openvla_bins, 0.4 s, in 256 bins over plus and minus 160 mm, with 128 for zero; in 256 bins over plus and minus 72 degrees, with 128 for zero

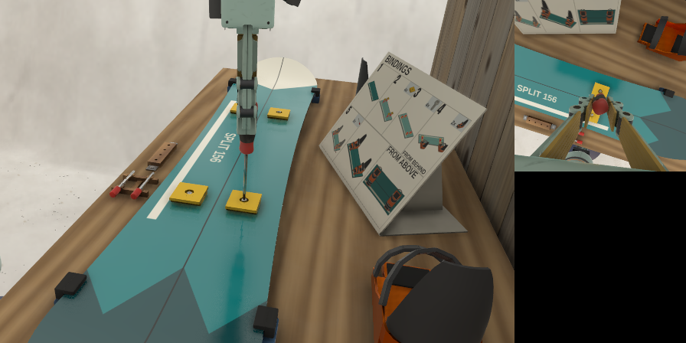R -19 -98 840, -2 89 46, 2 46 -89, 32. Base. Camera 483, 7 -89 -46

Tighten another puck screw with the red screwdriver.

129 127 130 124 180 155 34 128 128 128
